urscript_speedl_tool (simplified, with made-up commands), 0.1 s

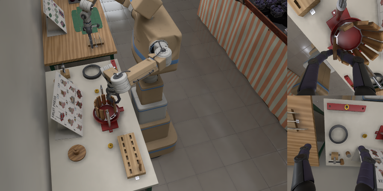R -400 1223 1568, 0 100 0, 29 0 -96, 126, tips 0 -74 146, 0 74 147. L -188 1352 1062, 1 100 -1, -97 1 23, 4, tips 0 10 146, 0 -11 146. Base. Camera 1537, 1 77 64, 100 -1 0

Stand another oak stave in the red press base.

right: speedl(in_tool([0.001, 0.004, -0.002, 0.00, 0.00, 0.00]), a=5)
right: rq_move(0)
right: set_thumb([0.000, 0.000, 0.000])
right: set_index([0.000, 0.000, 0.000])
left: speedl(in_tool([0.001, 0.003, 0.013, 0.00, 0.00, 0.00]), a=5)
left: rq_move(255)
left: set_thumb([0.000, 0.000, 0.000])
left: set_index([0.000, 0.000, 0.000])
set_base([0.000, 0.000, 0.00])
